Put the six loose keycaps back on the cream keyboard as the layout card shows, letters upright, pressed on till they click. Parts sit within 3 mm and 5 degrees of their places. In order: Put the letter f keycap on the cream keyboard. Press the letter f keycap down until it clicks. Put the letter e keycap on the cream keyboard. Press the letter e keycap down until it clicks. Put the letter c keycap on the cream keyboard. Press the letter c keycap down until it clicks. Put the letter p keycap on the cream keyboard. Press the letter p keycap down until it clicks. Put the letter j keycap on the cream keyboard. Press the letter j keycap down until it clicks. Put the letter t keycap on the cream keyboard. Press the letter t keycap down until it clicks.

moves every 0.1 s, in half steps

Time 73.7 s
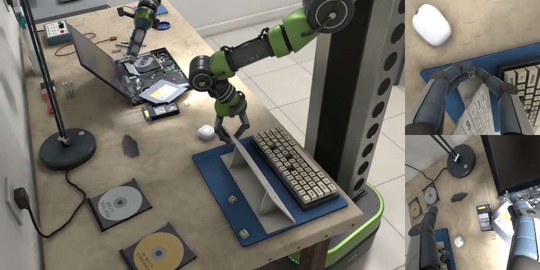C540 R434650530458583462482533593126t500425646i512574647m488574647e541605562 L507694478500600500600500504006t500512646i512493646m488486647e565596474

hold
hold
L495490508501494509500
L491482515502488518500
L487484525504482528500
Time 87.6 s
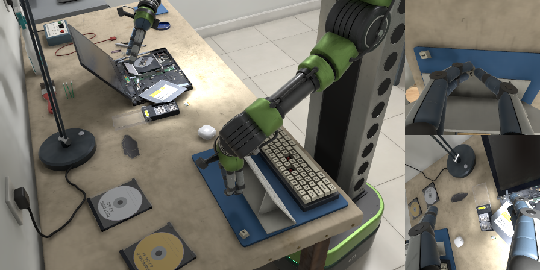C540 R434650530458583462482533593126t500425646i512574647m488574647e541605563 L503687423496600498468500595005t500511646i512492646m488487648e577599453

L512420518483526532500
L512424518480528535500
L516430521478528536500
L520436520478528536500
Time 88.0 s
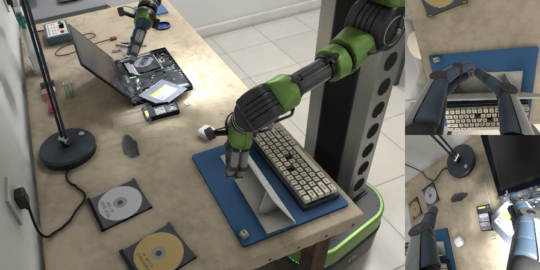C540 R434649530458583462482533593126t500425646i512574647m488574647e541605563 L504675426476596489481506598005t500511646i512492646m488487648e591604462

L527442523475528535500
L533448526475528535500
L540458529472528535500
L548466533471528533500
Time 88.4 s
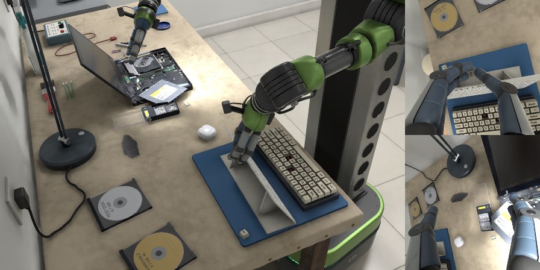C540 R434650530458583462482533593126t500425646i512574647m488574647e540605563 L508665430455587482495518598005t500511646i512492646m488487648e605605472

L556480535469528530500
L563492538469528525500
L565504539470526517500
L562512536471528507500
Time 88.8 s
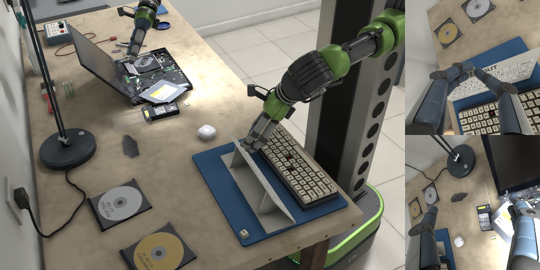C540 R434649530458583462482533593126t500425646i512574647m488574647e540605563 L517663436440576476506535593005t500511646i512492646m488487648e620604482

L545512526465538497500
L525508513453554485500
L509504503440570477500
L503502501428584470500
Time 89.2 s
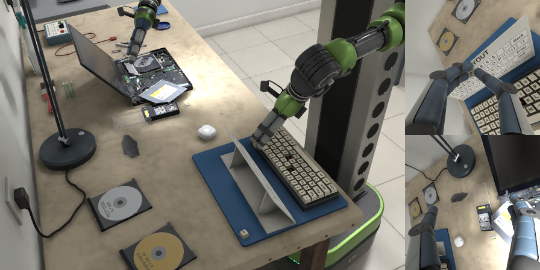C540 R434649530458583462482533593126t500425646i512574647m488574647e540605563 L523665439436573475533555577005t500511646i512492646m488487648e625603484

L501500502422590467500
L501498502419594467500
L501496502417594468500
L502496499417596468500
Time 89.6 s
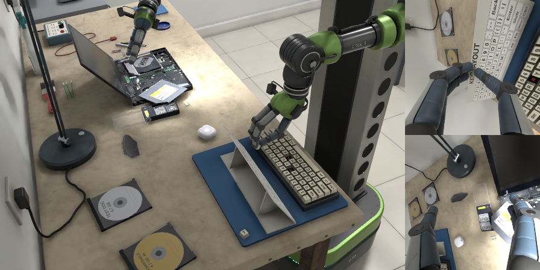C540 R434650530458583462482533593126t500425646i512574647m488574647e540605563 L523665439437573475571568519005t500511646i512492646m488487648e626603480

L502498499417596468500
L502498499416594466500
L503500501416594466500
L503498501417592468500
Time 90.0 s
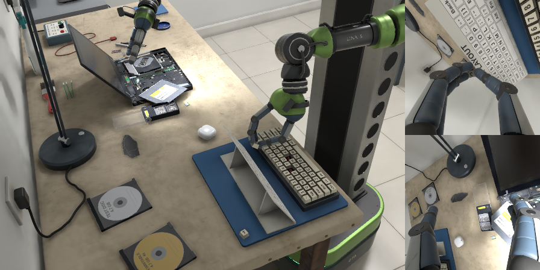C540 R434650530458583462482533593126t500425646i512574647m488574647e540605563 L523665439437574475573546449005t500511646i512492646m488487648e629602476

L503500501425586472500
L504500502434576476500
L519508511454558477500
L535516520471540478500
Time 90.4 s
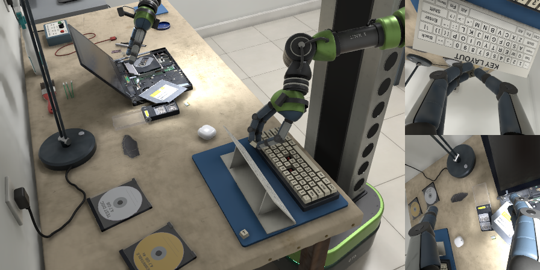C540 R434650530458583462482533593126t500425646i512574647m488574647e540605563 L523665439438574475545508411005t500511646i512492646m488487648e634601474

L548522526485528474500
L553526530494522468500
L550526530498522463500
L546526527501520461500
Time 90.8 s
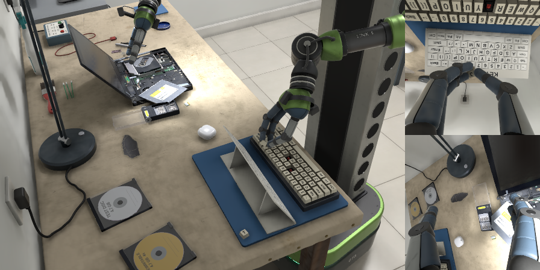C540 R434649530458583462482533593126t500425646i512574647m488574647e540605563 L531669444448583479531496405005t500511646i512492646m488487648e638600472

L541526526506520461500
L537524524507518460500
L536524522507518460500
L535524520509518459500
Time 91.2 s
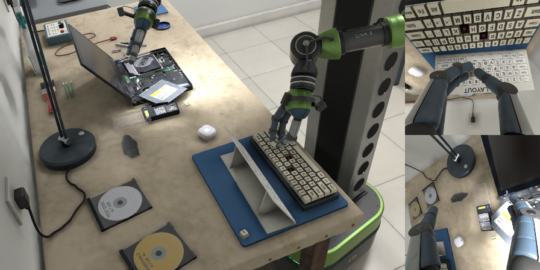C540 R434649530458583462482533593126t500425646i512574647m488574647e540605563 L538674448466593487519493402005t500511646i512492646m488487648e637600472

L535524520510518460500
L533526522511518462500
L530530521511518462500
L529536519510516465500
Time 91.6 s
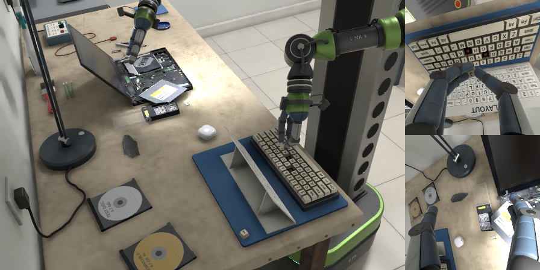C540 R434649530458583462482533593126t500425646i512574647m488574647e540605563 L544679452486599495507496400005t500511646i512492646m488487648e633601472

L521542515509512473500
L516544511507508481500
L510532505
hold
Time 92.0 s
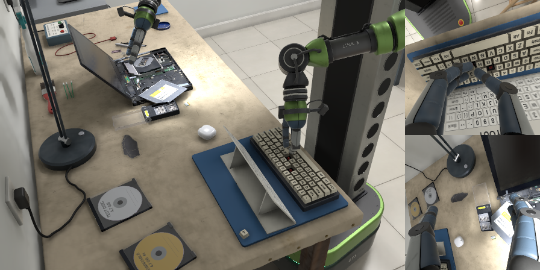C540 R434650530458583462482533593126t500425646i512574647m488574647e540605563 L547686454499600499501499400005t500511646i512492646m488487648e629602472

hold
hold
hold
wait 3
L500512500
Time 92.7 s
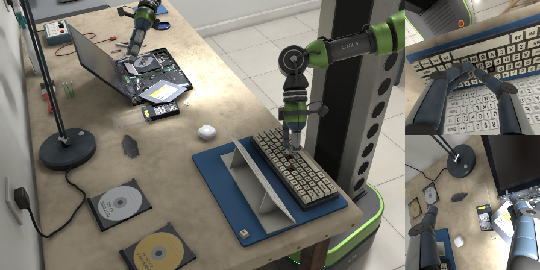C540 R434650530458583462482533593126t500425646i512574647m488574647e540605563 L547686454500600500501500400005t500511646i512492646m488487648e629603472

L499522498502500499500
L497526499
L497518499
L500510500
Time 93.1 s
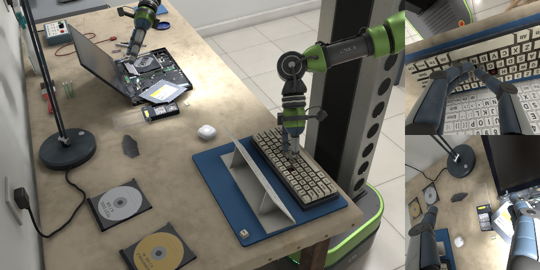C540 R434650530458583462482533593126t500425646i512574647m488574647e540605563 L546690454500600501501501400005t500511646i512492646m488487648e627603473

Lt500498500m500505499
Lt500499500m500502500
L503500501t500501500i500499500m500499500
Lt500502500i500497500m500497500
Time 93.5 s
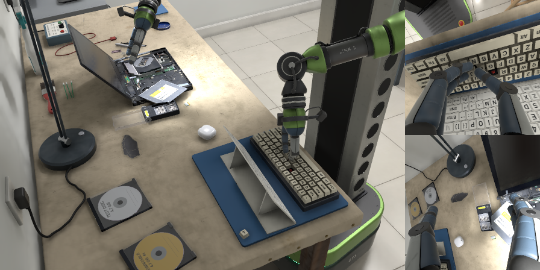C540 R434650530458583462482533593126t500425646i512574647m488574647e540605563 L547690454500600500501500400007t500513646i512492646m488486648e627603473

Lt500503499i500496500m500496499
Lt500504499i500495500m500495500
Lt500506499i500492500m500494499
Lm500497499
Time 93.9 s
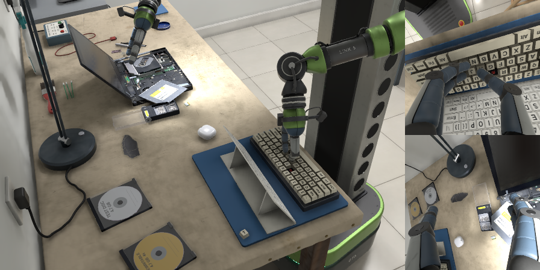C540 R434650530458583462482533593126t500425646i512574647m488574647e540605563 L547690454500600500501500400017t500518645i512486646m488481647e627603473

Lt500503500
Lm500501500
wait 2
L500490507514500500500
L497482514527500502500
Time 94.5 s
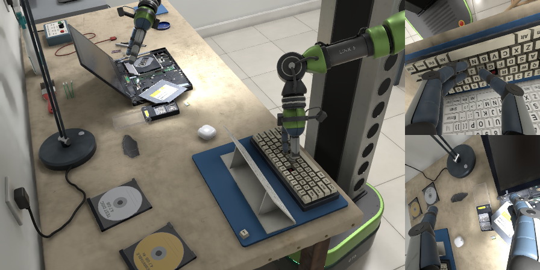C540 R434650530458583462482533593126t500425646i512574647m488574647e540605563 L547690454500600501501501400021t500519645i512482646m488481647e627603473

L495480518539500501500
L493484519542500502500
L494492513532500501500
L498498508
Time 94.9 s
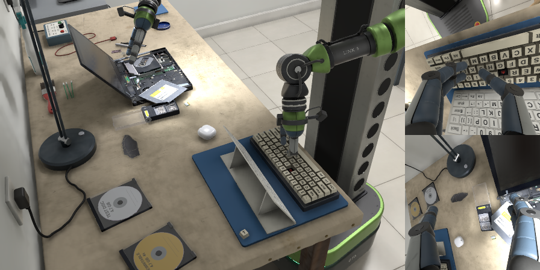C540 R434650530458583462482533593126t500425646i512574647m488574647e540605563 L545688457500597523501523403021t500519645i512482646m488482647e626603476

L499506503
L503512501
L503518501
L504522502
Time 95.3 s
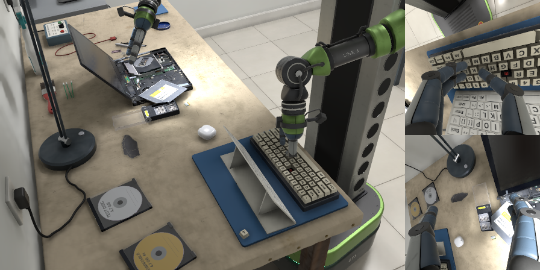C540 R434650530458583462482533593126t500425646i512574647m488574647e540605563 L545689458500597526501526403021t500519645i512482646m488482647e625603476

hold
L502514503
Lt500502502
hold
Lt500504503
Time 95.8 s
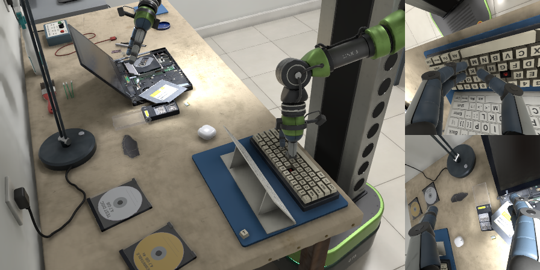C540 R434649530458583462482533593126t500425646i512574647m488574647e540605562 L545690457500597525501525403017t500516644i512482646m488482647e625603476

Lt500505503
L503498505501500502500t500506503
L502476503499500503500
L496458498495502510500t500506503
L486444490486502523500t500503501
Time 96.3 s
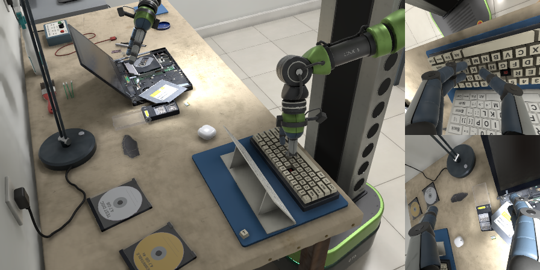C540 R434650530458583462482533593126t500425646i512574647m488574647e540605563 L545687457498597524500524403022t500521647i512482646m488482647e627603476

L480446484480504532500t500499499
L476452482474504538500t500497498
L474460481473504539500
L473466480472504542500
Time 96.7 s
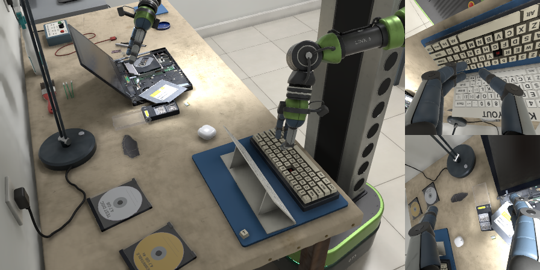C540 R434649530458583462482533593126t500425646i512574647m488574647e540605563 L541680455483598513495513401021t500520646i512482646m488482647e635601476

L471468478471504543500
L470470476469504541500
L467468474468504539500
L467468471468506539500
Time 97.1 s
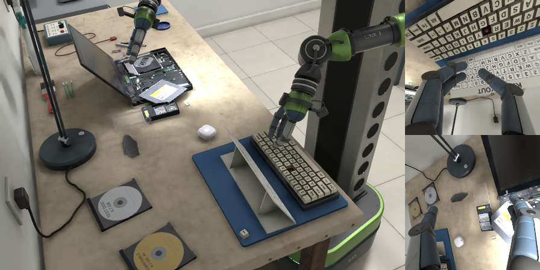C540 R434649530458583462482533593126t500425646i512574647m488574647e540605563 L535674450458591496492492401020t500519645i512482646m488482647e642598474

L463466469467506538500
L460464464466506536500
L451460450466508532500
L438454433465510523500
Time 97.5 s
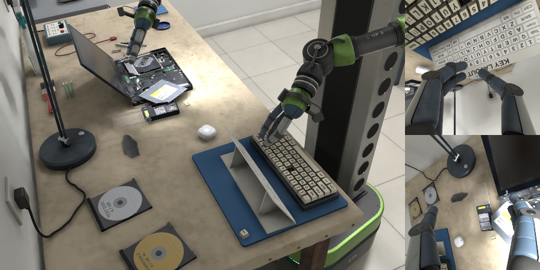C540 R434649530458583462482533593126t500425646i512574647m488574647e540605563 L528668443441578482492472404020t500519645i512482646m488482647e642598474

L429456415471512507500
L423462402480514487500
L427478397490514470500
L433494400498514461500
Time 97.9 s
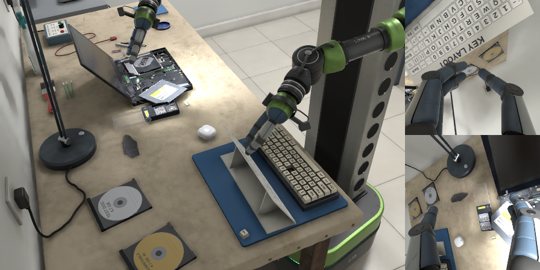C540 R434649530458583462482533593126t500425646i512574647m488574647e540605563 L515662428441577477484460410020t500519645i512482646m488482647e631602479

L439516406502514456500
L444534410507514455500
L445556412510516453500
L445572414513516454500
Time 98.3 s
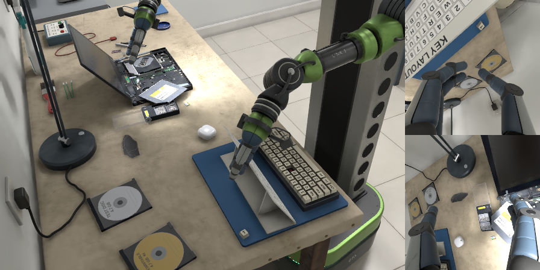C540 R434650530458583462482533593126t500425646i512574647m488574647e540605563 L506667413461590483468469410020t500519645i512482646m488482647e610605474

L452582419513516454500
L471586426513516454500
L502582437512516456500
L536572453513516461500
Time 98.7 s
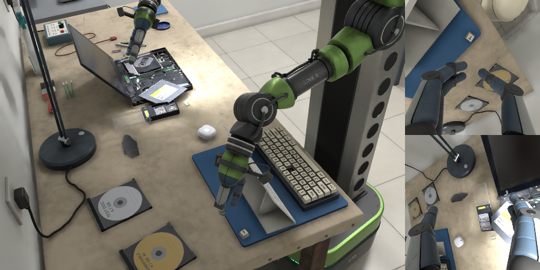C540 R434650530458583462482533593126t500425646i512574647m488574647e541605563 L500682400485599493454487412020t500519645i512482646m488482647e588603462

L553564471511514469500
L551556484509510480500
L533544493505506490500
L518526498
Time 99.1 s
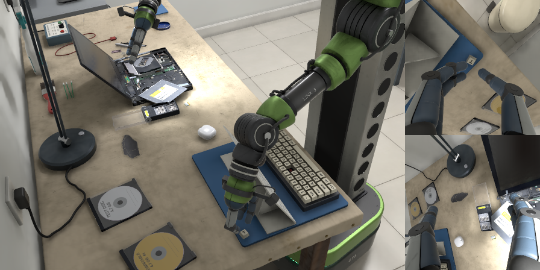C540 R434649530458583462482533593126t500425646i512574647m488574647e541605563 L507691397498600499447498415020t500519645i512482646m488482647e583601457

hold
hold
hold
hold
hold
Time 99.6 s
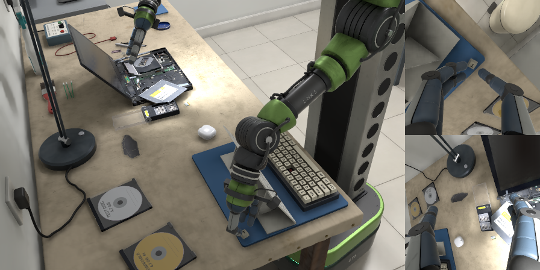C540 R434649530458583462482533593126t500425646i512574647m488574647e541605563 L509693397500600500446500416020t500519645i512482646m488482647e583601456

hold
hold
L501512502
L499526503501500497500
L499530503
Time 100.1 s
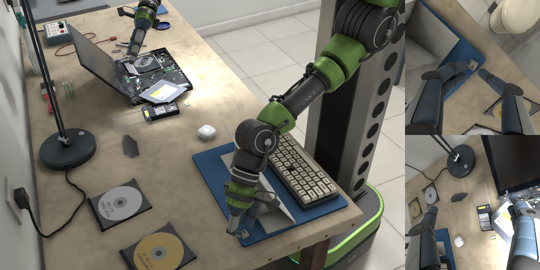C540 R434649530458583462482533593126t500425646i512574647m488574647e541605563 L508696397500600500446500416020t500519645i512482646m488482647e582601456

L498524501
L501514502
hold
hold
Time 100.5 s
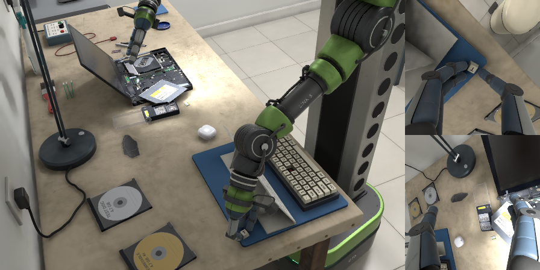C540 R434650530458583462482533593126t500425646i512574647m488574647e541605563 L508698397501600500446501416020t500519645i512482646m488482647e579600454

Lt500496500i500503501m500505500
Lt500495500i500504501m500506500
Lt500495500i500504500
Lt500495500i500506500m500506500
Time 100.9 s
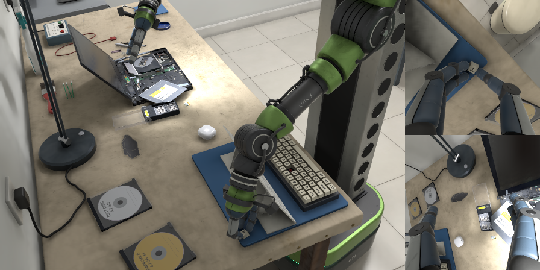C540 R434650530458583462482533593126t500425646i512574647m488574647e541605563 L508698397501600500446501416011t500514645i512486647m488487647e579600454

Lt500495500i500506500m500506500
Lt500499500i500501500m500506500
Lt500501500m500506500
Lt500497499i500505498m500502499
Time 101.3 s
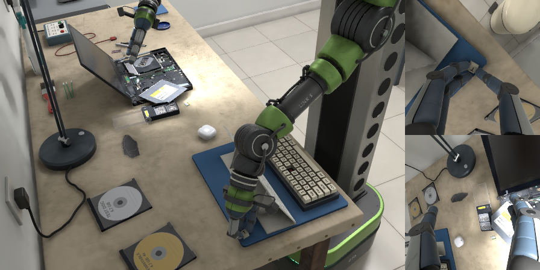C540 R434650530458583462482533593126t500425646i512574647m488574647e541605563 L508698397501600500446501416007t500514646i512487647m488493647e579600454

hold
L500492500t500496499i500504499
L501484502
L501474502i500504499
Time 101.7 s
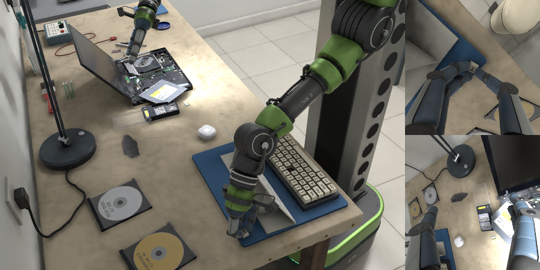C540 R434650530458583462482533593126t500425646i512574647m488574647e541605563 L508697397501600500447501416005t500512646i512487647m488493646e580600454

L503468501
L502474499
hold
hold
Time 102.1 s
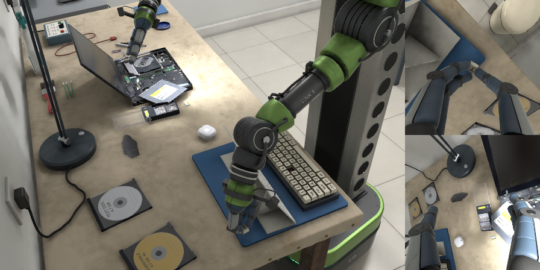C540 R434649530458583462482533593126t500425646i512574647m488574647e541605563 L508694397501600500446500416005t500512646i512487648m488493646e582601456

hold
hold
L493476500498496504500
L481454500495492508500
L468436502493482514500
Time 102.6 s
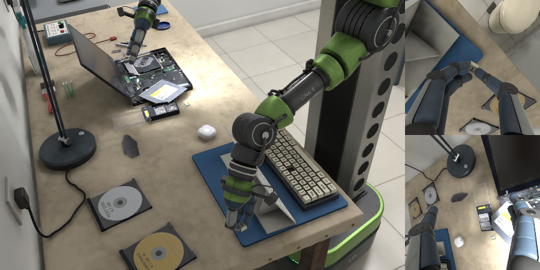C540 R434650530458583462482533593126t500425646i512574647m488574647e541605562 L506689397498600499449498414005t500512646i512487648m488493646e583601457

L461430506489474519500
L475430516486468526500
L496428527485466531500
L523428535485468536500
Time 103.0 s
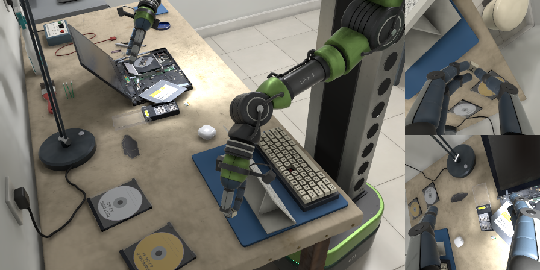C540 R434650530458583462482533593126t500425646i512574647m488574647e541605563 L502679398487599491463487408005t500512646i512487648m488493646e588603462

L542428542486468538500
L554434546488470536500
L556440547489470538500
L555450545490472540500
